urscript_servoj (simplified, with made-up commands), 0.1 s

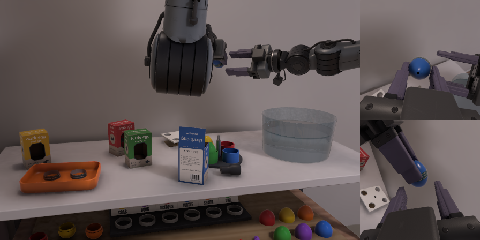R joints 9 32 -51 103 3 1 -24, 489 8 282, 67 74 -8, 50 -36 78, 54. L joints -13 8 -11 116 -26 -30 11, 490 60 294, 77 -53 -35, -57 -82 1, 40. Torso joints 698. Base. Camera -522 402 371, 95 -21 -25, -21 -98 0
right: servoj([0.1635, 0.5606, -0.8941, 1.7921, 0.0487, 0.0108, -0.4264])
right: rq_move(108)
left: servoj([-0.2188, 0.1383, -0.1983, 2.0323, -0.4550, -0.5270, 0.1931])
left: rq_move(145)
set_torso([0.698])
set_base([0.000, 0.000, 0.0000])

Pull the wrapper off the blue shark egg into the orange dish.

right: servoj([0.1954, 0.5124, -0.9035, 1.7462, 0.0400, 0.0028, -0.4338])
left: rq_move(152)
